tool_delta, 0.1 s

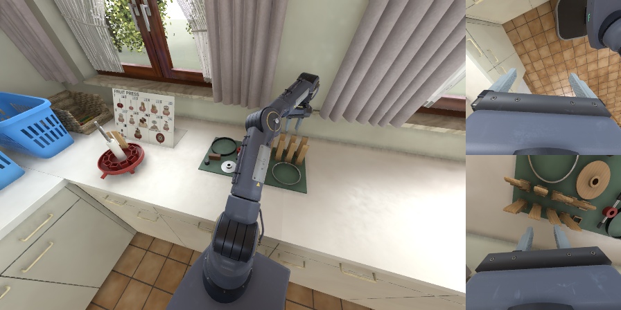R 300 475 648, 0 100 0, -99 0 -11, 42. L -502 279 -17, 1 100 0, 75 -1 -66, 110. Base. Head -64 46. Camera 663, 0 72 69, 100 0 0

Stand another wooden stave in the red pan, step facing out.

R501479504500500535500 L500500500 B500500500 E499500
